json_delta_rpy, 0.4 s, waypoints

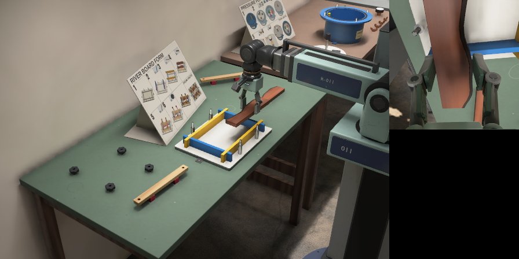R 9 -490 113, 0 1 -100, -6 -100 -1, 50. Base. Camera 1364 266 994, -67 -51 -54, -59 80 -1

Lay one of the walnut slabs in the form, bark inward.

{"arm": {"position": {"x": 80.0, "y": -17.5, "z": -26.6}, "rotation": {"roll": -0.3, "pitch": -0.2, "yaw": 3.6}, "grip": 0.42}, "base": {"forward": 0.2, "left": 0.0, "turn_left": 0.0}}
